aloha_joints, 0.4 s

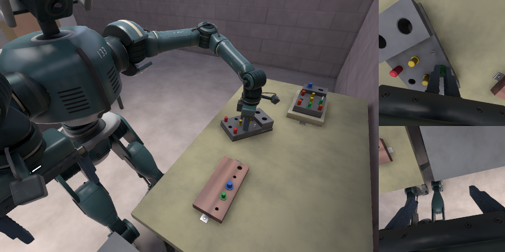R joints 125 63 -101 125 -66 97 -118, 338 -242 276, 0 0 -100, 0 -100 0, 110. L joints 87 64 -103 94 -93 75 -137, 464 369 48, 0 1 -100, 21 -98 0, 10. Torso joints 353. Base. Camera 625 -264 582, -44 63 -64, 84 54 -5
[1.522, 1.111, -1.799, 1.635, -1.616, 1.302, -2.392, 0.09, 2.177, 1.092, -1.764, 2.174, -1.147, 1.701, -2.059, 1.00, 0.353, 0.000, 0.000, 0.000]

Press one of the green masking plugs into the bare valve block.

[1.472, 1.094, -1.812, 1.597, -1.626, 1.250, -2.409, 0.00, 2.173, 1.078, -1.766, 2.161, -1.147, 1.700, -2.060, 1.00, 0.353, 0.000, 0.000, 0.000]
